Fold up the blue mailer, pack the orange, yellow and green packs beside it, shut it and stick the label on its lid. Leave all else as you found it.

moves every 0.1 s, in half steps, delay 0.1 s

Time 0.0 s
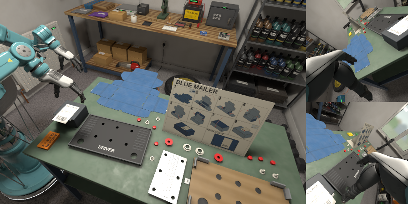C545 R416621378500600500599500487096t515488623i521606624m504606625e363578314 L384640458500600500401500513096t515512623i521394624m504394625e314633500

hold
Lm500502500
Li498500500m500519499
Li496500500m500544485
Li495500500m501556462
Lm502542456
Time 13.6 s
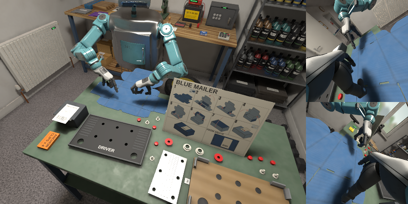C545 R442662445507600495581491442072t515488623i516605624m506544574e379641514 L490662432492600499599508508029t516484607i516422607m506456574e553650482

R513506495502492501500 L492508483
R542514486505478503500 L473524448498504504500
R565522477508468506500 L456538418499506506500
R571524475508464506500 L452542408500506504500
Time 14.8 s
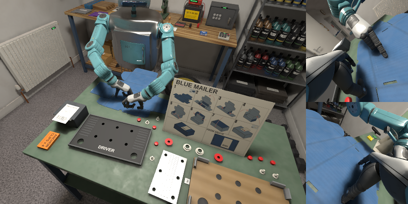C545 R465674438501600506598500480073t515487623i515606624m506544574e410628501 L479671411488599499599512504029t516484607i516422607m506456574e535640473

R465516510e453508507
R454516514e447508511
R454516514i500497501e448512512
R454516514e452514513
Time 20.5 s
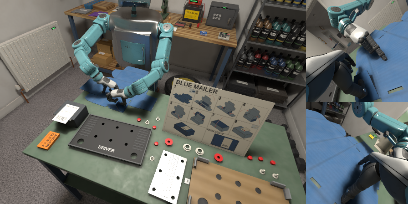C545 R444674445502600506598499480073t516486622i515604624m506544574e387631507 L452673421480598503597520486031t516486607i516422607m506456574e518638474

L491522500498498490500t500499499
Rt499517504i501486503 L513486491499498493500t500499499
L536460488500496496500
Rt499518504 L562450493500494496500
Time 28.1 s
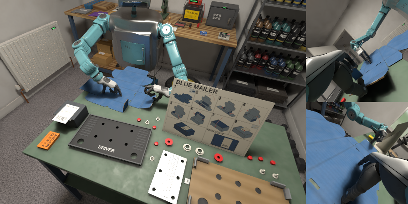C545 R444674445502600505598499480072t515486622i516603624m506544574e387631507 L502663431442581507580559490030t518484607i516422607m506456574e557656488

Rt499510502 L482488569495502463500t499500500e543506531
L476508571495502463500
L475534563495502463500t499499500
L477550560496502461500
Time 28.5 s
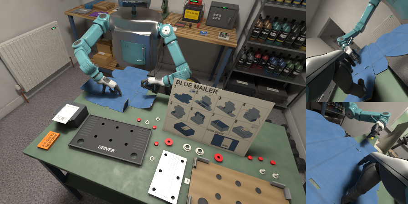C545 R444674445502600505598499480072t515486622i516603624m506544574e387631507 L499665446466594504593534488030t516484607i516422607m506456574e565658494

Rt499509502 L478552558495502463500
L484544543497502472500
L492532523499502484500
L495520506
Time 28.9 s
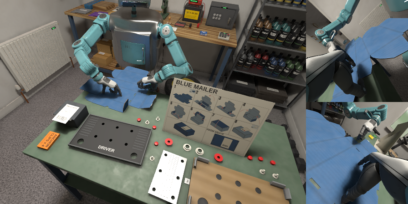C545 R444674445502600505598499480072t515486622i516603624m506544574e387631507 L497674455487599501598513486029t516484607i516422607m506456574e566659497

Rt498508502 L497508501
Ri500487503
Rt498508501
hold
hold
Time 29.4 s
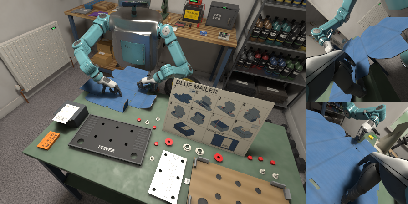C545 R444674445502600505598499480072t515486622i515603624m506544574e387631507 L496674456487599501598513486029t516484607i516422607m506456574e566659497

Rt499507501
hold
Ri501486503
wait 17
L499504497501500498500
L497512497502500496500
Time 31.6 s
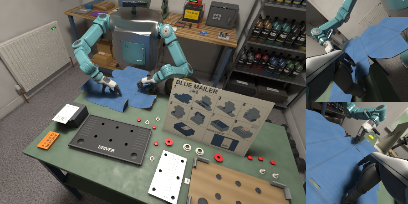C545 R444674445502600505598499480072t515486622i515603624m506544574e387631507 L496675456488599501598512486029t516484607i516422607m506456574e566659497

L497520497500500496500
L496524498500500496500
L496524498500500496500
L494516499
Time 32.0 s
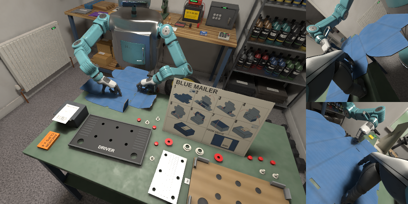C545 R444674445502600505598499480072t515486622i515603624m506544574e387631507 L496678456491600501599509486029t516484607i516422607m506456574e566660497

L488516503
L483514503
Ri501487503 L485514504503502503500
L490508502506502516500
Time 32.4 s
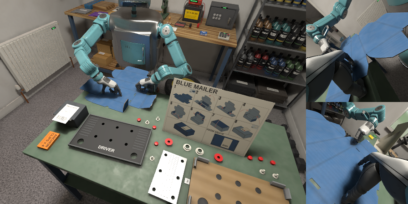C545 R444674445502600505598499480072t515486622i515603624m506544574e387631507 L494678456491600500599508485029t515484607i516422607m506456574e565660497

L496504500507500532500t501501500
L501498498508500541500
L501496498509500542500
L501494498509500542500
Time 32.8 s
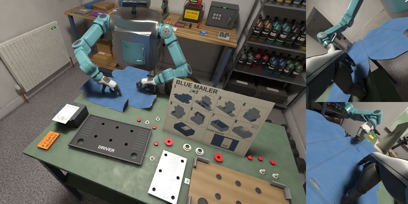C545 R444674445502600505598499480072t515486622i515603624m506544574e387631507 L493675456468595505593533486030t515485607i516422607m506456574e566664502

L500490500508500541500
L500488500508500541500
L498486499509500544500t502498499
L495478502509500544500
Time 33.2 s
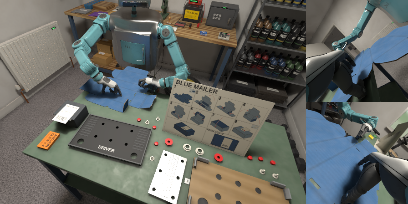C545 R444674445502600505598499480072t515486622i516603624m506544574e387631507 L494671456442581508580559488031t516486607i516422607m506456574e565668508

L489474504508500539500
Rt500507501 L474470508504500524500
L459472512t500498499
L446482517499500488500
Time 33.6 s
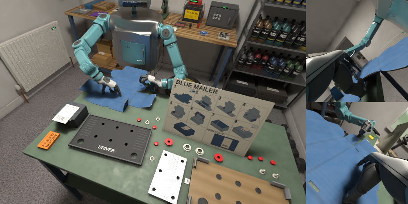C545 R444674445503600505598498480070t513487622i516600625m506544574e387631507 L490663458429570510569572490028t517483606i516422607m506456574e562671510

Rt502506501 L439500518496500470500t499500500
Rt503505501 L437514517495502463500t500503501
L438526515498502462500t500507502
Rt504505501 L445524514497500463500t500508502
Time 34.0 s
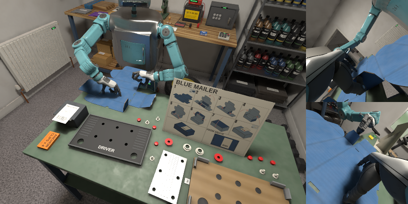C545 R444674445502600505598499480069t513488622i516600625m506544574e387631507 L479664462449586508585552487028t516482606i516422607m506456574e560667503

L454518514493500462500
Rt504504501 L457526513493500462500
L457536511494498464500
L463546509496500470500t499500500
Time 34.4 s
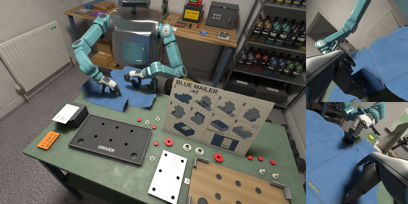C545 R444674445502600505598499480069t514488622i516600625m506544574e387631507 L471670465475597504596526486031t516486607i516422607m506456574e555664494

Rt505504501 L472544507497500477500
L501504498498500486500
L528458487499500493500t500499499
Rt506504501 L545432479499500493500
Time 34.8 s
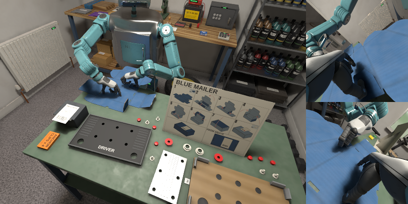C545 R444674445502600505598499481069t514488622i516600625m506544574e387631507 L471671465487599502598513486031t515486607i516422607m506456574e552661491

L548426478498500490500t500499499
Ri500490502 L536440484500500491500t500499500e504466473
L521460488501500494500
Rt506504501 L508480493
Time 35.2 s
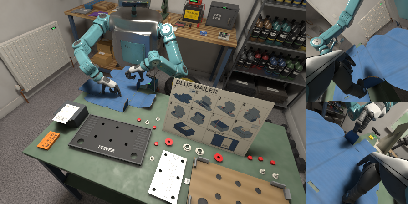C545 R444674445502600505598499481069t514488622i516600625m506544574e387631507 L479658462493600502599508485030t515484607i516422607m506456574e554654485

hold
Rt507504501
Ri499489502
hold
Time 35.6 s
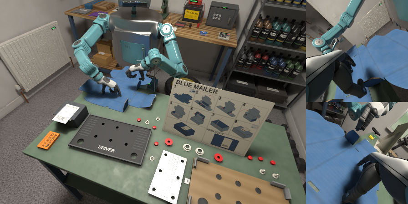C545 R444674445502600505598499481069t514488622i515600625m506544574e387631507 L479657462493600501599507485029t515484607i516422607m506456574e554653484

hold
Rt508504501
hold
hold
hold
Rt508504501
hold
hold
Rt509504501
hold
hold
Ri500490502
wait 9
Li500499501
Lt501505505i500492504m500499506
Lt502518512i500475507m498485527
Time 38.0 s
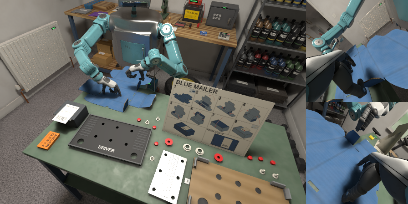C545 R444674445502600505598499481068t515488623i515600625m506544574e387631507 L479657462493600502599507485031t516485608i516420609m506456575e554653484

Lt502534510i503463503m497450540
Lt499544497i505459495m498428530
Lt496535489i505472493m500432509
Lt497519488
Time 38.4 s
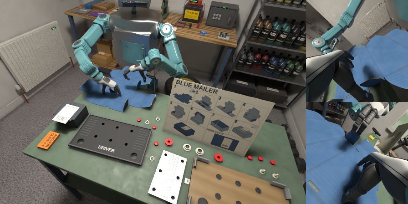C545 R444674445502600505598499481068t515488623i515600625m506544574e387631507 L479657462493600502599507485096t516529614i520375609m504390615e554653484

Lt500506494i501495498m501480493
Lt501502497m500491496
hold
hold
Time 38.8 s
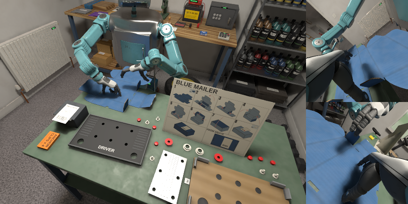C545 R444674445502600505598499481068t515488623i515600625m506544574e387631507 L479657462493600502599507485096t515536606i521370607m504370608e554653484

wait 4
Rt507504501
hold
Rt506504500
hold
hold
Rt504504501
Rt503504501
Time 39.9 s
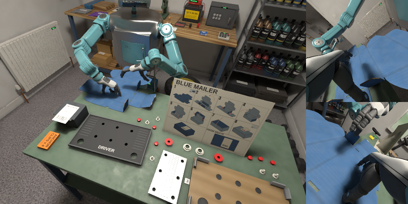C545 R444674445502600505598499481069t515488622i515600625m506544574e387631507 L479657462493600502599507485096t515536606i521370607m504370608e554653484

Rt506504501
Rt505504501
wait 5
R496508498t502514504i500489502 Lt500496505i500506505m500505504
R495478497504504502500t501517501i500487498 Lt500490509i500512509m500511509
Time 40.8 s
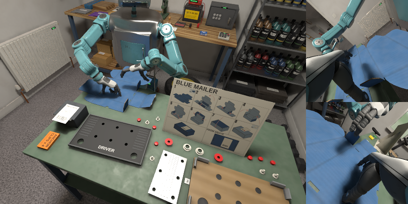C545 R444674445502600505598499481068t515488622i515600625m506544574e388631506 L479657462493600502599507485096t515536606i521370607m504370608e554653484

R477446516500510500500t500518494i500487496e456478515 Lt500488509i500513510m500512510
R457426542495516497500t499511491i500493490e417478537 L495500496499502497500t500490507i500512509m500512509
R441438541494518495500t499510485i500492484e412486548 L475508464502510496500t500493504i500512508m500512508
R433466522496520494500t500510493i500494495 L449520428503520495500i500513507m500513507
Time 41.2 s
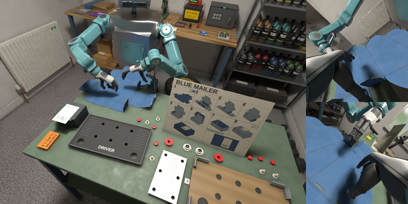C545 R438663450503600503596498473040t516509617i515584619m506544574e374627512 L478657461494600502599506484096t515524616i521384619m504384620e551652482

R422504488496520494500t500512498i501488495m500500497 L433530416503526493500t500496502i500507504m500506503
R414532463494520495500t501502495i501499495m500499500 L427534425504528491500t500495503i500505503m500505502
R413546449494520495500t500502497i500498498m500500499 L418544440503528493500t500493504m500503501
R414550447495518496500t500507496i500495499m500500498 L416552457502526492500t500492504
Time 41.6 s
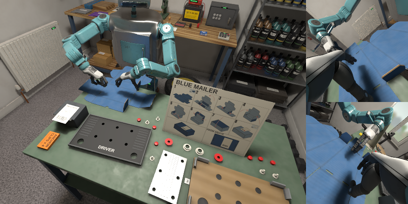C545 R421664446507600498591493460025t516519610i516575610m506543573e367630518 L464663444500600506594502466096t515518620i521394624m504393625e529643474

R422546453495516496500t500497499i500503500m500500501 L442556478500516496500t500495502e435468492
R436538462495514497500t500501499i500498497m500500499 L476552491t500497501e479492502
R464526477496510498500t500498498i500501497m500500502 L497546497t500496501i500502501m500502500e500510504
R488516492t500497499i500503498 L502538501498500499500t500500501i500499500m499500500
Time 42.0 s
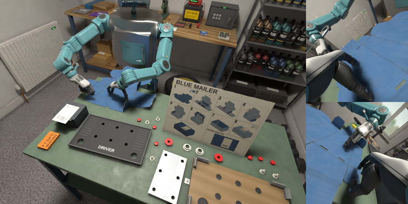C545 R407673436510599494586488450024t516519608i516575609m506543573e369632518 L454673440502600507590501457096t515512623i521397625m505396625e521639473

R498512499 L503540499t500499501m499500501
R499506497
Ri500501500 Lm498499502
hold
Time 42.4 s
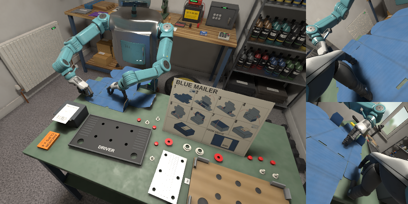C545 R406674436510599494585488449029t516516607i516578607m506543574e369633518 L454674440500600506590503456096t516512623i521397625m505397624e521639474

Lm498498503
Lt499498501m497498503
hold
Lt498498501
R498504495 Lm497497502
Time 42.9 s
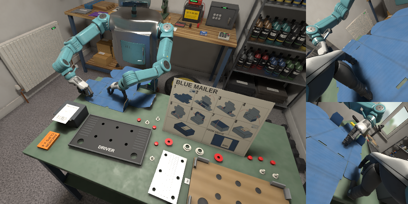C545 R406674436510599494585488449029t516516607i516578607m506543574e369633518 L454673440499600506590504456096t516511624i521397625m505397625e521640474

R496506494 Lm496497502
R496504494
L502538501
Lm496497503
Lt498497501
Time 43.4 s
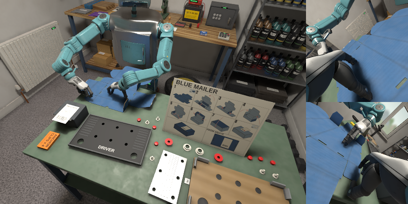C545 R406674436510599494585488449029t516516607i516578607m506543574e369633518 L454673440499600506590504456096t515511623i521397625m505396625e522640474

R500506496 Lm496496502
R500516496501500503500
R500526496503500503500
R500530496503500503500
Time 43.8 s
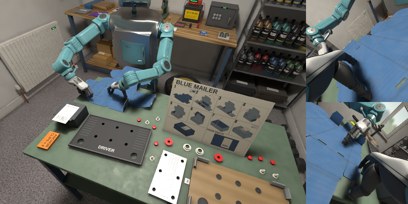C545 R406676436509599494585489449029t516516607i516578607m506543574e370634518 L454673440498600506590504456096t515510624i521397625m504396626e522640474

R502526496503500503500 Lt499498500
R504518495 Lm496496501
R510516493
R515516491 Lm496495500
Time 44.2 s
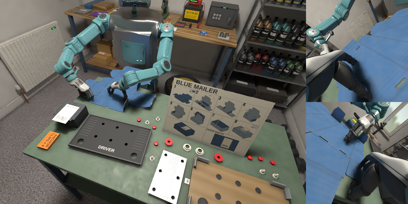C545 R407678436507600495586492449029t515516607i516578607m506543574e371634517 L455673440498600506590504456096t514511623i521397625m504396626e522640474

R512514492498500495500
R507510494490500482500
R502504496483500470500 Lt500497500
R499500497479500464500t501500500
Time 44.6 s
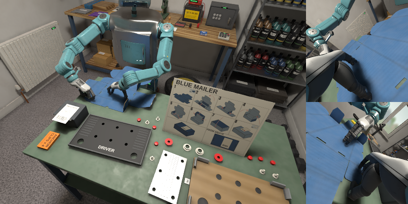C545 R409677435514599491585483449030t515515607i516578607m506543574e370637519 L454673440499600506590504456096t514511623i521397625m504396625e522640474

R499498497480500462500e486536531 Lt500496500
R499496497480498462500 Lt501495501m497495501
R501492498480498462500t501501499 Lt501496501
R501490498478500461500t501502499 Li500503501m499501501
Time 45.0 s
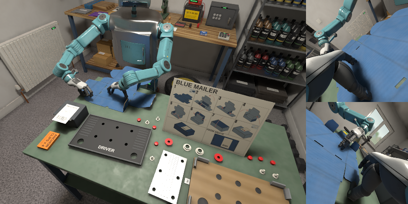C545 R409674435537590477577456454032t516514608i516578607m506543574e368644525 L455673440499600506590503456096t515511622i521397625m504395625e522640474

R503486499478500461500t501503499 Lt500490503i500507502m500505501
R508480497479500464500 Lt500484503i500511502m500507501
R516474494482500467500t501503499 L503538499t500484504i500508502m499505502
R533470486488500479500t501503499 Lt500485504i500504501
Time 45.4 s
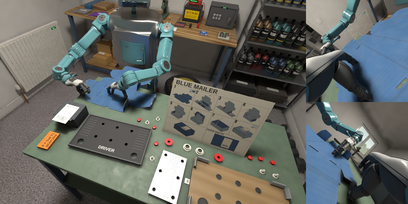C545 R408669435558574465563432462030t516515607i516578607m506543574e369650528 L454674440500600506590503456095t516511623i521404627m505398624e521640474

R549476481498500495500 Lt500487504i500499500m499502502
R562492476509498513500 Lt500492502i500497499m499501502
R565510473519498526500 Lt500495501i500496499m499500502
R563524474523500532500t500494502 Lt500498501i500495499
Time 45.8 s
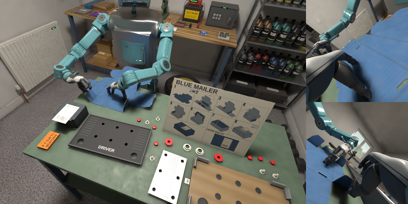C545 R417661432557575466565434462022t517524605i516578607m506543574e371646524 L454673440500600505590502456092t515508624i520404627m505397624e521640474

R554518474521502532500t500494502e513454462 Lt500499501i501494499m499500502
R544512481520500533500t500496501 Lt499500500
R542520480520500533500 Lt500501500i500497499m499500502
R542532480520500533500
